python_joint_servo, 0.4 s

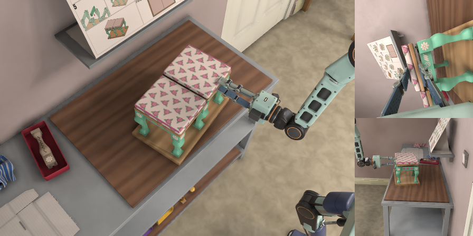R joints 30 53 17 129 -19 -86 78, 638 -80 994, 100 0 0, 0 0 -100, 32. Torso joints 369. Base. Camera 373 614 1966, 28 -44 -85, -82 -57 2
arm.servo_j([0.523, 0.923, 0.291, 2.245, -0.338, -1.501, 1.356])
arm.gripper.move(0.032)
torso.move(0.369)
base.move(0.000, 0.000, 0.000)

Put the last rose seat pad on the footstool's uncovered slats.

arm.servo_j([0.522, 0.949, 0.289, 2.236, -0.345, -1.514, 1.356])
arm.gripper.move(0.001)
